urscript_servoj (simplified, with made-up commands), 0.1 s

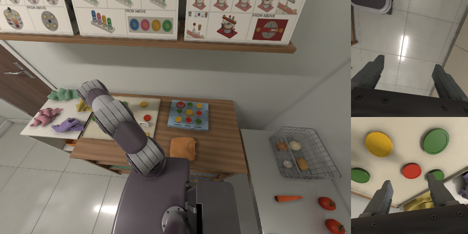R joints 41 51 32 56 5 22 -10, 490 -559 100, 27 -20 -94, 58 82 -1, 68. L joints 43 17 33 100 0 31 -43, 323 432 191, 0 0 -100, 0 100 0, 94. Torso joints 810. Base. Head -86 57. Camera -53 -70 842, 4 -54 -84, -100 -7 0
right: servoj([0.7234, 0.8874, 0.5517, 0.9727, 0.0796, 0.3898, -0.1776])
right: rq_move(71)
left: servoj([0.7503, 0.2958, 0.5746, 1.7386, 0.0004, 0.5333, -0.7509])
left: rq_move(0)
set_torso([0.810])
set_base([0.000, 0.000, 0.0000])
set_head([-1.4995, 0.9995])

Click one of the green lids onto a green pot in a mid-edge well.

right: servoj([0.6593, 1.0143, 0.4690, 0.8376, 0.1407, 0.4493, -0.2815])
set_head([-1.4977, 0.9996])
